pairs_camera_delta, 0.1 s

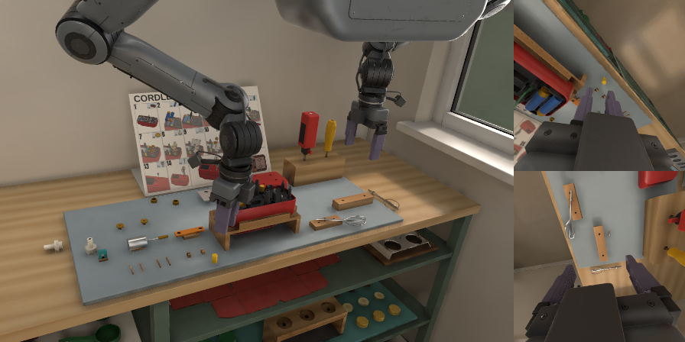R 287 -64 1181, -8 89 44, -46 -42 78, 94. L -70 115 949, -18 86 48, -42 37 -83, 26. Base. Camera 642, 7 -89 -44

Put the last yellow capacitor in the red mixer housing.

R: position x=+0 y=+0 z=+0 rotation rx=+0.0 ry=+0.2 rz=-0.1 | L: position x=-6 y=+30 z=+5 rotation rx=+0.7 ry=-3.1 rz=-0.6 | base forward=+0 left=+0 turn_left=+0.0
